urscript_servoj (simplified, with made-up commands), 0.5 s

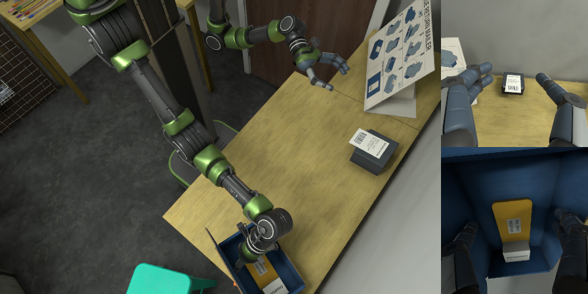R joints 9 37 58 -40 -99 -86, 652 -384 896, 0 0 -100, 30 95 0, 123, tips 0 -70 146, 12 70 146, -12 70 146. L joints 10 -15 134 59 -63 50, 551 194 1117, 97 0 -24, 0 -100 0, 70, tips 0 44 146, 12 -43 147, -12 -43 147. Torso joints 668. Base. Camera 798 -505 1913, -42 30 -86, 75 64 -14
right: servoj([0.1619, 0.6396, 1.0113, -0.6952, -1.7234, -1.5089])
right: rq_move(7)
right: set_thumb([0.000, -0.070, 0.146])
right: set_index([0.012, 0.070, 0.146])
right: set_middle([-0.012, 0.070, 0.146])
left: servoj([0.1746, -0.2674, 2.3445, 1.0275, -1.0965, 0.8641])
left: rq_move(113)
left: set_thumb([0.000, 0.044, 0.146])
left: set_index([0.012, -0.043, 0.147])
left: set_middle([-0.012, -0.043, 0.147])
set_torso([0.668])
set_base([0.000, 0.000, 0.0000])

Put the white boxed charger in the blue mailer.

right: servoj([0.0550, 0.5722, 1.1533, -0.7024, -1.8482, -1.4775])
right: rq_move(1)
right: set_thumb([0.000, -0.086, 0.139])
right: set_index([0.012, 0.083, 0.141])
right: set_middle([-0.012, 0.081, 0.142])
left: rq_move(112)
set_base([0.000, 0.000, 0.0001])
